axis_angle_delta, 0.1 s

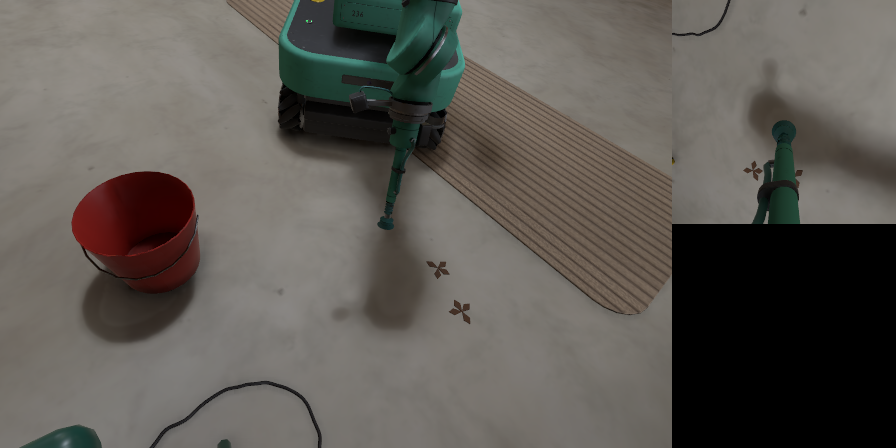R 679 54 160, 35 3 -94, -82 -48 -32, 40. Camera 1112 -60 685, -62 3 -78, -9 99 10

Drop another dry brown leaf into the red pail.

position: -0.6 5.0 -2.1; rotation: -0.11 0.85 0.51 9.8
